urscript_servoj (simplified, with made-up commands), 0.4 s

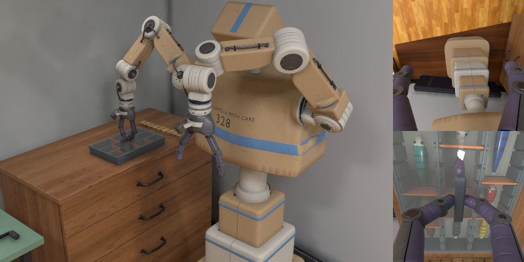R joints 34 130 -91 114 -32 11 171, 32 -626 55, 0 -3 -100, 0 -100 3, 7, tips 0 -11 144, 0 13 146. L joints 143 -5 -125 77 -63 58 -100, 401 83 294, 0 0 -100, 0 -100 0, 126, tips 0 75 146, 0 -74 147. Torso joints 461. Base. Camera 1285 812 856, -71 -59 -38, -64 77 0
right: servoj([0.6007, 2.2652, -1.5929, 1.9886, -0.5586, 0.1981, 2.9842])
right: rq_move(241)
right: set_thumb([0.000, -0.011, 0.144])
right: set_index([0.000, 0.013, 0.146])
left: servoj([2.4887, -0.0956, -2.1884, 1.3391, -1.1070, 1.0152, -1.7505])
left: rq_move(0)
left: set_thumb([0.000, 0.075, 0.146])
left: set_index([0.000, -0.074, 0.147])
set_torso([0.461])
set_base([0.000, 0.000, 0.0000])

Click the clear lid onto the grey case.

right: servoj([0.5969, 2.2812, -1.5807, 2.0000, -0.5663, 0.2048, 2.9854])
right: rq_move(255)
right: set_thumb([0.000, 0.017, 0.128])
right: set_index([0.000, -0.030, 0.117])
left: servoj([2.4904, -0.0952, -2.1889, 1.3389, -1.1074, 1.0165, -1.7516])
